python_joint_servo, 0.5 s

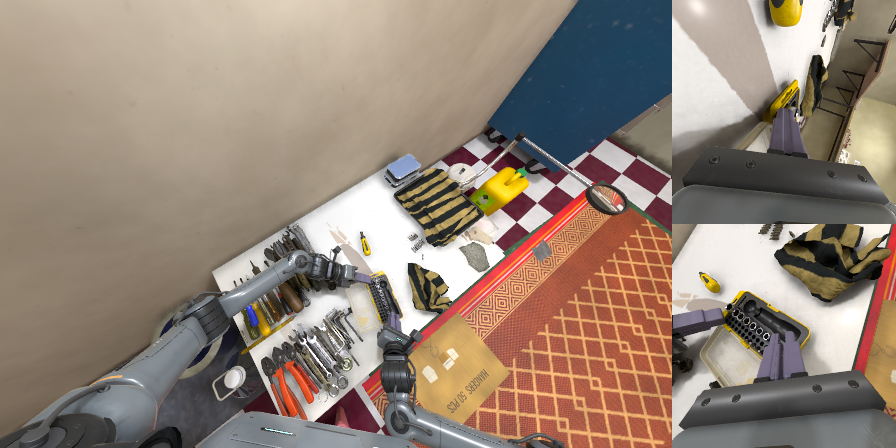R joints -4 38 -85 109 75 -41 -140, 269 -184 52, 72 -10 -69, -29 -94 -16, 8. L joints 22 16 -56 65 -42 7 -85, 390 -84 35, 3 -88 -48, 1 -48 88, 0. Torso joints 140. Base. Camera 220 8 881, 41 6 -91, 14 -99 0
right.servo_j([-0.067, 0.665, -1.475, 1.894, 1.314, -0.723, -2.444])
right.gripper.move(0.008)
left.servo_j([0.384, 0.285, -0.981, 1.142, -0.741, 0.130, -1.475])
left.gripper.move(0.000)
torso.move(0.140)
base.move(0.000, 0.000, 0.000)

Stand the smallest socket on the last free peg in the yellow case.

right.servo_j([-0.177, 0.518, -1.305, 1.847, 1.388, -0.729, -2.769])
right.gripper.move(0.000)
left.servo_j([0.380, 0.285, -0.987, 1.142, -0.735, 0.112, -1.478])
torso.move(0.139)
